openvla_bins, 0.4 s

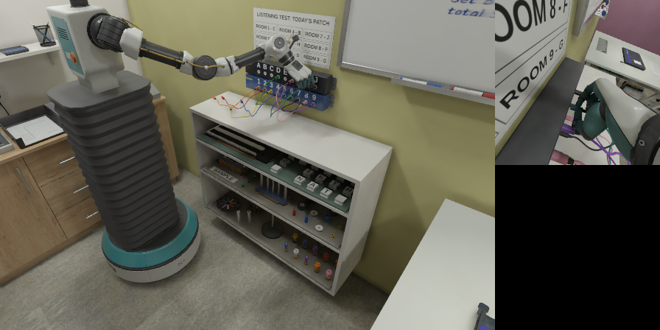R 252 -336 1334, 26 60 75, 72 40 -57, 0, tips 15 36 106, 18 56 109, 7 45 62, -10 43 56, -22 42 51. Base. Camera 1549, -3 -81 -58

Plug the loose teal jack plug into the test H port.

130 126 130 128 128 128 1 128 128 128 128 128 128 128 128 128 128 128 128 128 128 128 128 128 128
